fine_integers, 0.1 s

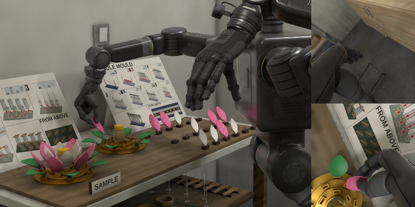R 513 -360 107, -37 9 -92, 90 -22 -38, 0, tips 15 40 124, 24 53 125, 6 53 125, -10 43 56, -22 42 51. L 243 423 317, 0 0 -100, -87 -50 0, 96, tips 15 12 123, 21 -106 124, 4 -106 125, -13 -107 122, -28 -104 102. Base. Camera 436 1410 504, -8 -98 -19, -100 8 -3
51278,-36025,10672,-22100,-17429,3497,0,1506,3951,12380,2383,5281,12520,636,5261,12540,-1019,4252,5583,-2187,4172,5118,24277,42335,31659,-27171,15735,-6,9600,1508,1198,12309,2108,-10566,12423,400,-10620,12530,-1252,-10689,12155,-2812,-10439,10221,0,0,0

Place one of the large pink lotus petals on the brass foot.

51232,-36016,10313,-22122,-17423,3471,0,1606,5004,12001,2208,4875,12375,536,4709,12292,-1067,4207,5618,-2115,4084,5204,24278,42334,31655,-27168,15735,-12,9600,1508,1198,12309,2108,-10566,12423,400,-10620,12529,-1252,-10689,12155,-2812,-10439,10221,-1,0,-1
